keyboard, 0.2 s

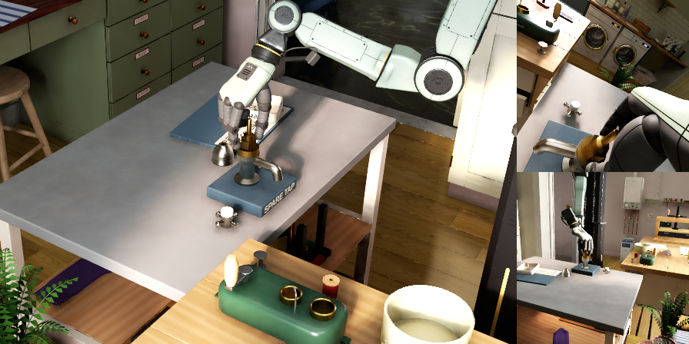R 18 898 1596, 4 100 -4, -73 0 -68, 25, tips 20 25 149, 20 87 150, 8 52 89, -13 49 80. Base. Camera 1029, 2 52 85, 100 -5 0

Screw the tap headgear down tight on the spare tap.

> d1 s2 q8
